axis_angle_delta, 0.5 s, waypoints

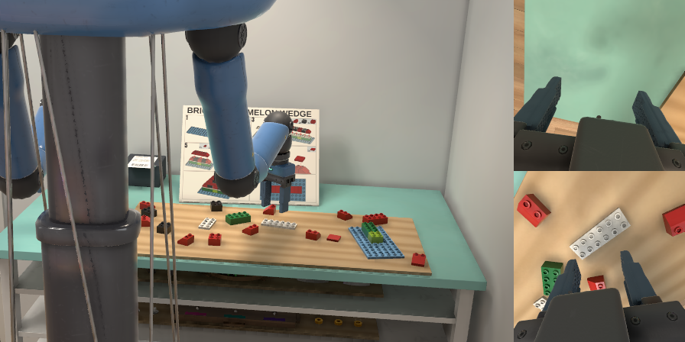R 511 -381 76, 0 -1 -100, -70 -71 0, 53. L 508 194 112, 0 0 -100, 0 -100 0, 94. Base. Camera -1308 -228 767, 95 -5 -31, -4 -100 4

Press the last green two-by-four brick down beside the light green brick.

right position: 3.6 9.7 -1.0; rotation: 0.01 -0.01 -1.00 18.6
left position: 0.0 0.0 0.0
base: 0.0 0.0 0.0
